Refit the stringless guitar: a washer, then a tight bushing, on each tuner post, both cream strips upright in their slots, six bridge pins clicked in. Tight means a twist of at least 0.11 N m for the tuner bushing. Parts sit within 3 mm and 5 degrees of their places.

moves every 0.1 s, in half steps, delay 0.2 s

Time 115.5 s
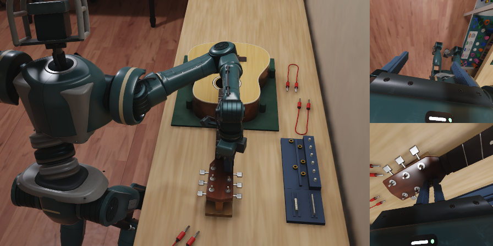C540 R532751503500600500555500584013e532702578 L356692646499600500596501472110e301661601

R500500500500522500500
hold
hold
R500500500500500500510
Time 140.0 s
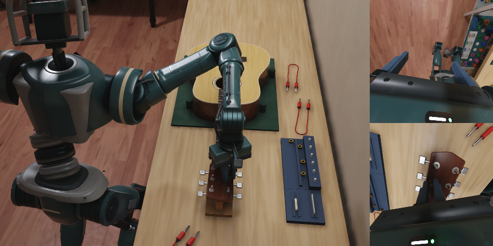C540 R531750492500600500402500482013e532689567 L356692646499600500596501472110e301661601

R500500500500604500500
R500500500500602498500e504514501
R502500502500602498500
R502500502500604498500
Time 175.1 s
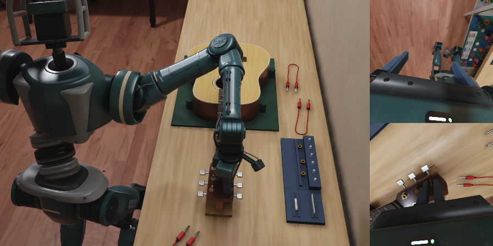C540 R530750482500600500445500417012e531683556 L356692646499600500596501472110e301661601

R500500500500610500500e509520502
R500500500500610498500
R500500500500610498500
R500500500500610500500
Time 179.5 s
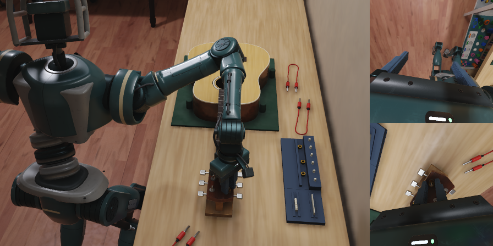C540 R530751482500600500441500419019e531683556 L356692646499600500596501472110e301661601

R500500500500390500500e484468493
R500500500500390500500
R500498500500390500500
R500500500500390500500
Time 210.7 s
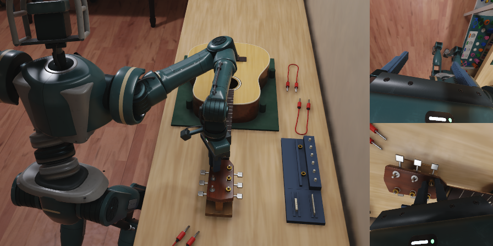C540 R521751504500600500446500584020e529694579 L356692646499600500596501472110e301661601

R500500500498390502500
R500500500498390502500
R500500500500390500500
R500500500500390500500
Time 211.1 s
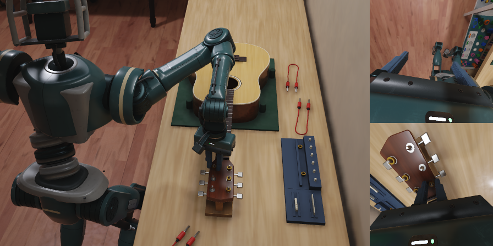C540 R521751504500600500401500517020e526686579 L356692646499600500596501472110e301661601

R500500500500390500500
R500500500500390502500
R500500500500390502500
R500500500500390500500
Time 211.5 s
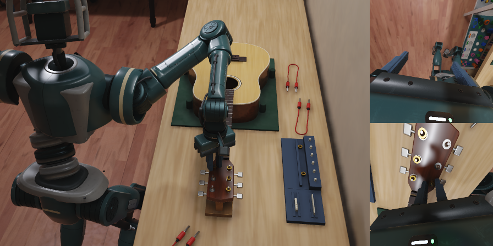C540 R521751504500600500421500438020e523679577 L356692646499600500596501472110e301661601

R500500500500390500500e473454489
R498500500498392500500
R500498500498390500500
R500500500500390500500
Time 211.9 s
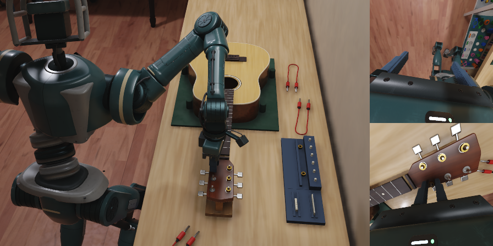C540 R521751504500600500493500400020e518669575 L356692646499600500596501472110e301661601

R500500500500390500500
R498500500500392500500e464454472
R500500500500398500500
R500500500498436500500
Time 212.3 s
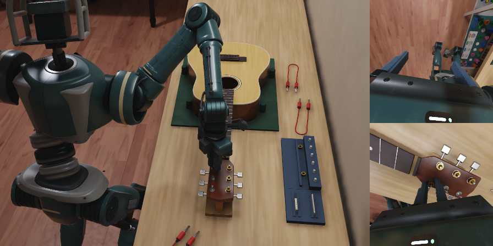C540 R521751504500600500569500428020e511660569 L356692646499600500596501472110e301661601

R500500500498478500500
hold
hold
R500500500500500500481
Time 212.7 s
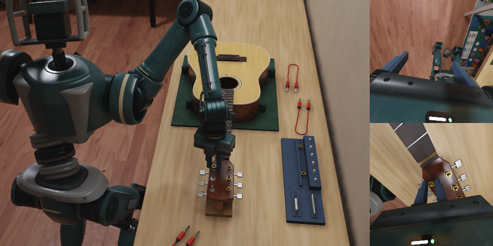C540 R521751504500600500591500460020e508657567 L356692646499600500596501472110e301661601

hold
hold
hold
R500500500500508500500
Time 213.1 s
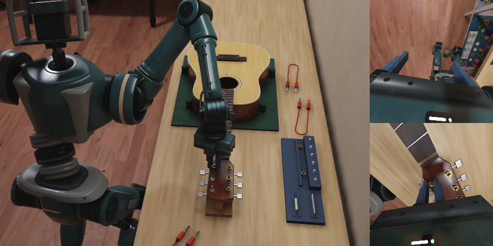C540 R521751504500600500591500460013e508657567 L356692646499600500596501472110e301661601

R500500500500546500500
R500500500500588500500
R500500500500606500500
R500500500500608500500e531542523
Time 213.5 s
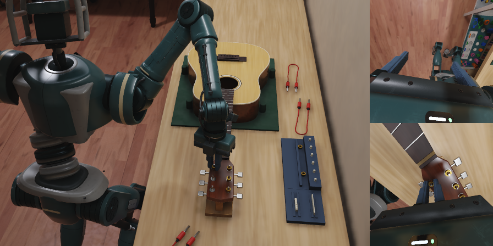C540 R521751504500600500579500439013e512661570 L356692646499600500596501472110e301661601

R502500500500610500500
R502500500500610500500
R502500500500608500500
R502500500500608498500
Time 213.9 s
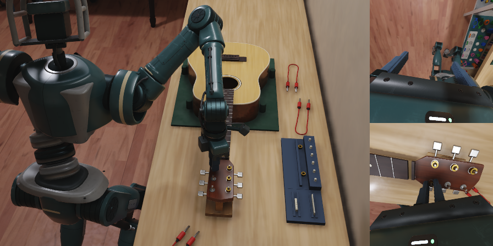C540 R521751504500600500508500400013e519671575 L356692646499600500596501472110e301661601

R502500500500610498500
R502500500500608498500
R502500500500608500500
R502500500500610500500
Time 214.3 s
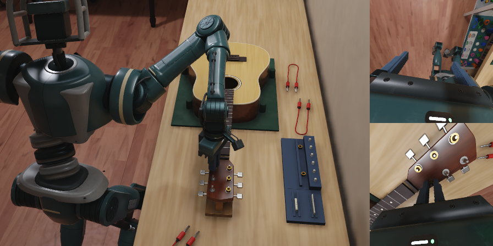C540 R521751504500600500432500426013e524680578 L356692646499600500596501472110e301661601

R502500500500610500500e513528504
R502500500500608498500
R502500500500608498500
R502500500500610500500
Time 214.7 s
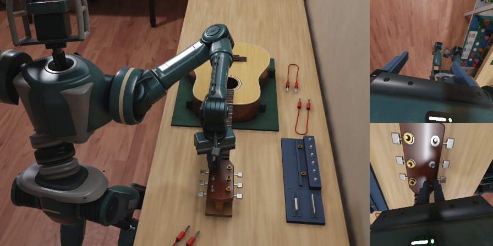C540 R521751504500600500400500500013e527687579 L356692646499600500596501472110e301661601

R502500500500610500500
R502500500500608500500
R502500500500608498500
R502500500500610498500
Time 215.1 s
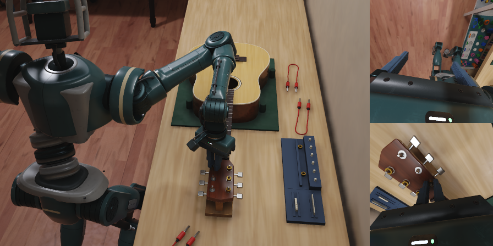C540 R521751504500600500432500574013e529694579 L356692646499600500596501472110e301661601

R502500500500610500500
R502500500500608500500
R502500500500610500500
R502500500500610498500
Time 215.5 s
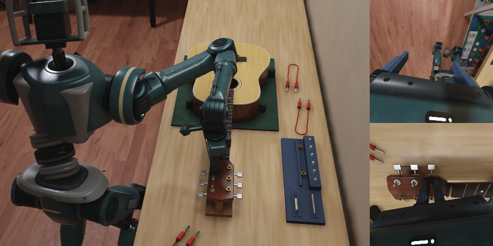C540 R521751504500600500508500600013e531699578 L356692646499600500596501472110e301661601

R502500500500608498500
R502500500500602500500
R502500500500564500500
hold
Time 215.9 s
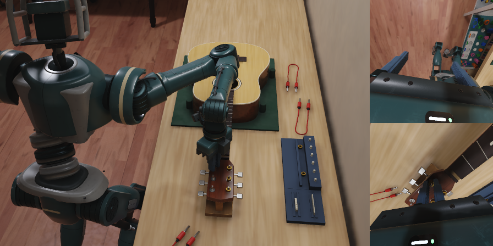C540 R521751504500600500579500562013e532704578 L356692646499600500596501472110e301661601

hold
hold
R502500500500500500510
R502500500500500500507
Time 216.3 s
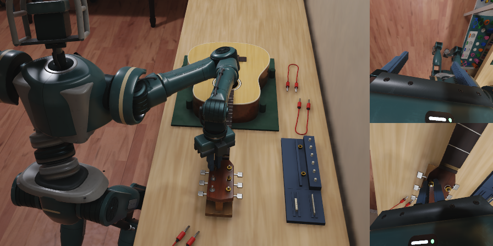C540 R521751504500600500589500546013e532705578 L356692646499600500596501472110e301661601

hold
hold
R498500500500476500500
R500500500500434500500
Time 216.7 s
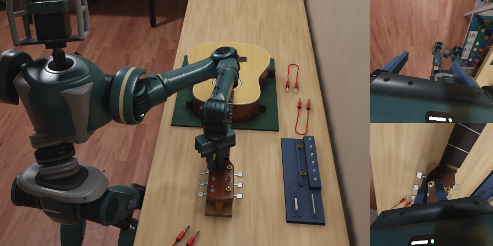C540 R521751504500600500589500546020e532705578 L356692646499600500596501472110e301661601

R500500500500408500500
R500500502500400500500
R500500500498398500500
R500500500500398500500
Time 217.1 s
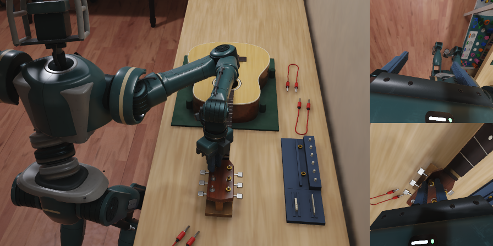C540 R521751504500600500556500583020e531701578 L356692646499600500596501472110e301661601

R498500500500398500500
R500500500500398500500
R500498500500398500500
R500500500500398500500
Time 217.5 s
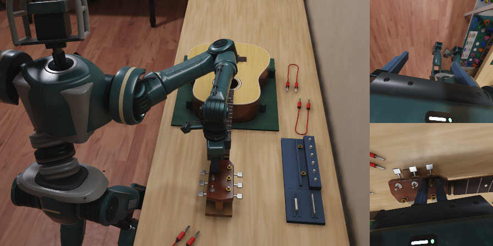C540 R521751504500600500481500598020e530696579 L356692646499600500596501472110e301661601

R500500500498398500500
R500500500498398500500
R500500500500398502500
R500500500500400502500
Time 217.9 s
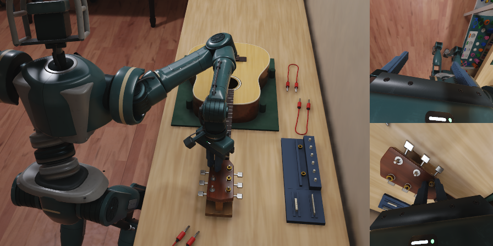C540 R521751504501600500418501557020e528691579 L356692646499600500596501472110e301661601

R500500500500398500500
R500500500500398500500
R498500500500398502500
R500500500500398500500e483462495
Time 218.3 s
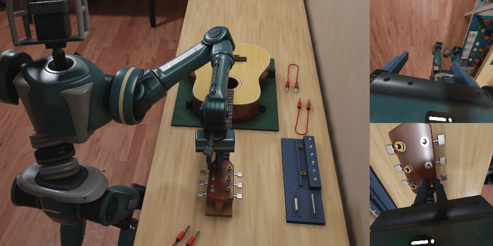C540 R521751504500600500401500484020e526685578 L356692646499600500596501472110e301661601

R500500500500398500500
R500500500498400500500
R500500500498400500500
R500500500500398500500
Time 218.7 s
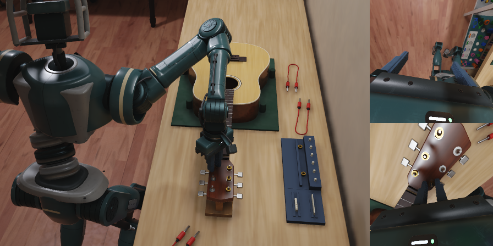C540 R521751504500600500441500420020e522677577 L356692646499600500596501472110e301661601

R500500500500398502500
R500500500500398502500e475458484
R500500500500422500500
R500498498500462498500
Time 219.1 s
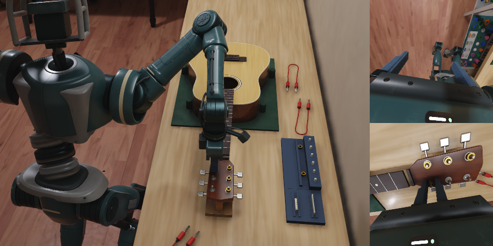C540 R521751504500600500513500401020e517668574 L356692646499600500596501472110e301661601

hold
hold
R500500502500502500481
hold
